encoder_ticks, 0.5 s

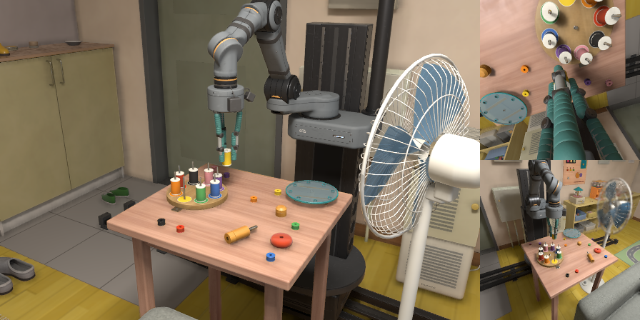R joints 40 -39 23 95 -20 73 -44, 550 -106 121, 0 0 -100, 38 -92 0, 26. Torso joints 627. Base. Camera 1534 492 550, -81 -46 -36, -49 87 0
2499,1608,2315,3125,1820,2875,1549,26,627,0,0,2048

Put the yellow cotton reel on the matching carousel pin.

2420,1761,2433,2847,1745,3077,1639,21,627,0,0,2048
